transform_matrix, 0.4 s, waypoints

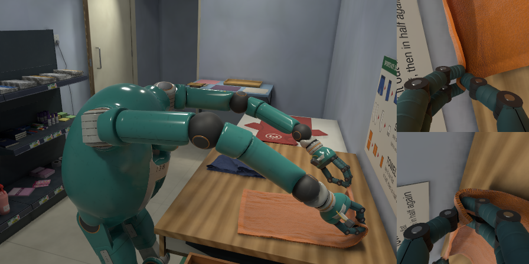R 791 -114 939, 71 41 -58, -51 -27 -82, 0, tips 0 -5 146, 12 5 147, -12 5 146. L 785 135 944, 71 -40 -58, -50 28 -82, 0, tips 0 6 146, 12 -5 147, -12 -3 145. Base. Camera 562 -996 1476, -26 91 -33, 96 29 3
right matrix: 0.489 -0.508 0.709 0.791 -0.872 -0.273 0.407 -0.114 -0.013 -0.817 -0.576 0.939; gripper: 0.000; thumb: 0.000 -0.005 0.146; index: 0.012 0.005 0.147; middle: -0.012 0.005 0.146
left matrix: -0.489 -0.502 0.713 0.785 -0.872 0.285 -0.397 0.135 -0.004 -0.816 -0.577 0.944; gripper: 0.000; thumb: 0.000 0.006 0.146; index: 0.012 -0.005 0.147; middle: -0.012 -0.003 0.145
base: 0.000 0.000 0.000

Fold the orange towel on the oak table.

right matrix: 0.456 -0.525 0.719 0.808 -0.890 -0.258 0.376 -0.115 -0.011 -0.811 -0.585 0.914; thumb: 0.000 0.022 0.129; index: 0.012 -0.017 0.135; middle: -0.012 -0.014 0.136
left matrix: -0.455 -0.523 0.720 0.800 -0.890 0.275 -0.363 0.135 -0.008 -0.807 -0.591 0.920; thumb: 0.000 -0.022 0.129; index: 0.012 0.016 0.135; middle: -0.012 0.013 0.137
